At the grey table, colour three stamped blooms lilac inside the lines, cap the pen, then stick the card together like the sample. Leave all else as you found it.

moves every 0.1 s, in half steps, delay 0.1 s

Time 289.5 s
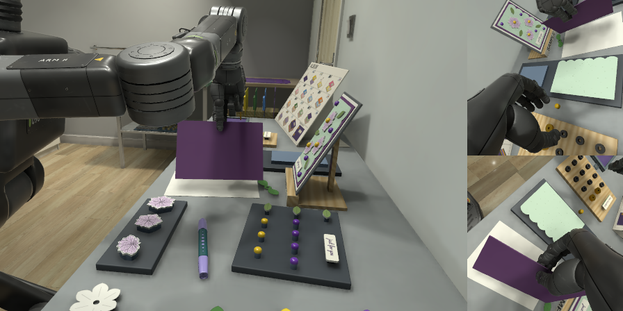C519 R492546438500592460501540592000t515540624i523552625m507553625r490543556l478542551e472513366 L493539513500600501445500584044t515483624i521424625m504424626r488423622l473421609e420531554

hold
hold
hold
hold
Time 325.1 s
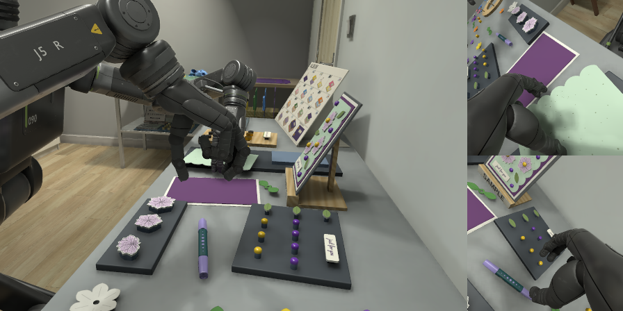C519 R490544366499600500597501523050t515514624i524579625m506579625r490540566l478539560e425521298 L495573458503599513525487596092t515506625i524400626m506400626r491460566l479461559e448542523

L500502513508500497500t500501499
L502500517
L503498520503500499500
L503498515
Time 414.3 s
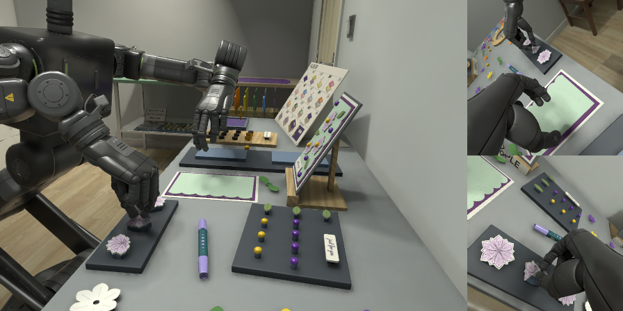C519 R460569379502600500599498489000t515538623i517557625m507544567r490541560l478540554e360524356 L485557446500600500534500594049t515485625i524421625m506421626r490460566l478461559e482529541

Rt500504499i500496499m500500499
R499496502
R499494502r500501500
R499492502t501505499i501496499
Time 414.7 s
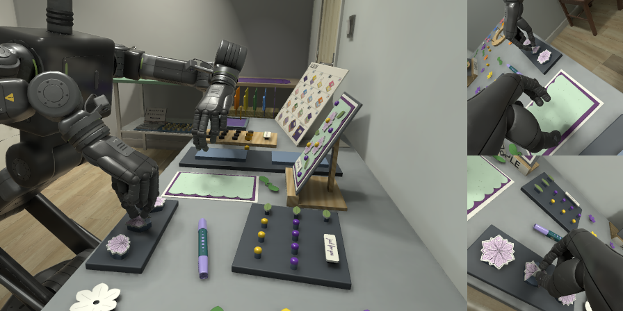C519 R460569380502600500599498490000t515539623i516557625m507544566r490541559l478540554e360524356 L485557446500600500534500594049t515485625i524421625m506421626r490460566l478461559e482529541

R499490502
R499488502i501495498
R499488502t500506498
R501488503i500493498m500500501r500499501
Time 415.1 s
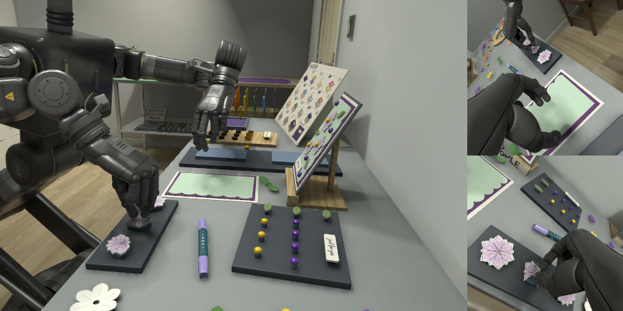C519 R460569379502600500599498490000t515538624i516558625m507544566r490542559l478540554e360524356 L485557446500600500534500594049t515485625i524421625m506421626r490460566l478461559e482529541

Rl501500501
R499488502i501494498m500500502
Rt500508498r500500501
Rl500500501
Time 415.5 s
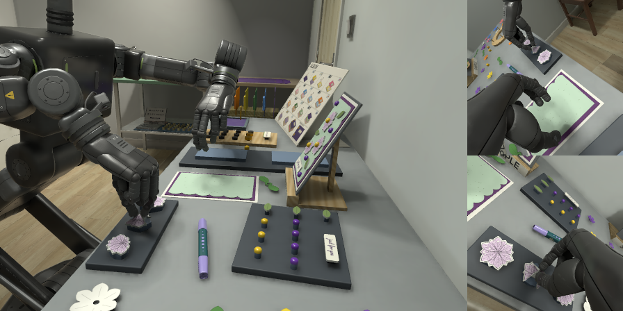C519 R460568379502600500599498490000t515538624i516557625m507544568r490541560l479540554e360524356 L485557446500600500534500594049t515485625i524421625m506421626r490460566l478461559e482529541

R498492504m500500501r500500501
R498498504
R498504504t500505498i500496499
R498508504t500501500i500499500
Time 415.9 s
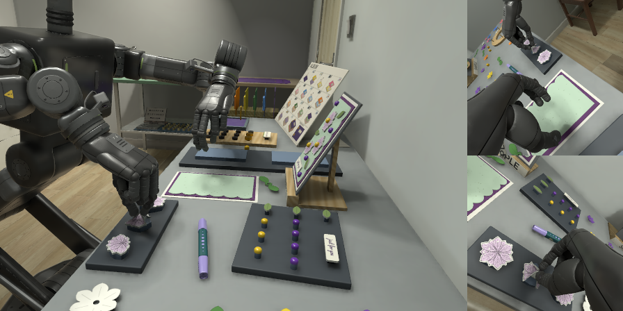C519 R460568379503600500599497489000t515540624i516555624m507544569r490541561l479540555e360524356 L485557446500600500534500594049t515485625i524421625m506421626r490460566l478461559e482529541

R498510504t500498501i500502501m500500499
R498510504t500491501i499508501m500500502r500500502l500500501
Rt500495501i499505501l500500502
R496512503t500494501i499505501
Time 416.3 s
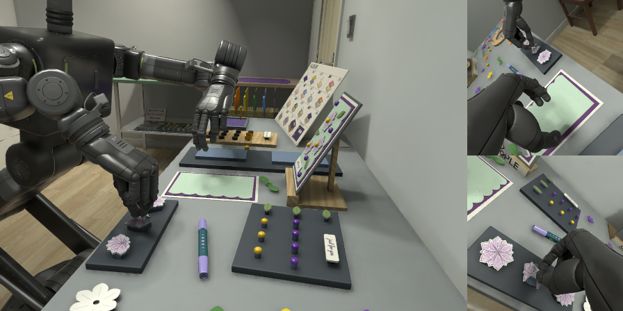C519 R461568379503600499599497489000t514539624i516556624m507544569r490541562l478540556e360524356 L485557446500600500534500594049t515485625i524421625m506421626r490460566l478461559e482529540

R496514503t501492501i499506501m500500501r500499501
Rt501487501i499511501m499500502r500499501
R495516502t501486501i499512501r500500502l500500501
Rt502485501i499509500r500500502
